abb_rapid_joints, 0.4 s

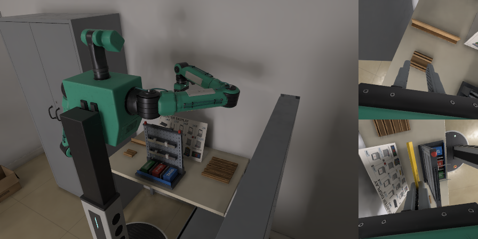R joints 84 45 -76 117 95 -101 -17, 489 -180 537, -8 1 -100, -100 1 8, 3. L joints -12 15 -12 124 -7 -89 29, 431 285 230, 39 22 -89, 25 -96 -13, 32. Torso joints 924. Base. Camera -706 -856 1149, 76 44 -48, 49 -87 -4
T_ROB_R: MoveAbsJ [84.3,45.1,-76.4,116.8,95.0,-101.1,-17.1], vmax, fine, tool0;
T_ROB_R: g_MoveTo 2.8;
T_ROB_L: MoveAbsJ [-12.4,15.4,-11.7,123.9,-7.0,-89.4,29.0], vmax, fine, tool0;
T_ROB_L: g_MoveTo 31.8;
Set_torso [923.8];
Set_base [0.0,0.0,0.0];

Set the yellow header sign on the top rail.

T_ROB_R: MoveAbsJ [82.4,39.4,-80.3,120.5,93.8,-99.3,-8.1], vmax, fine, tool0;
T_ROB_R: g_MoveTo 0.0;
T_ROB_L: MoveAbsJ [-12.3,15.4,-11.7,124.1,-6.9,-89.6,28.9], vmax, fine, tool0;
Set_torso [922.0];
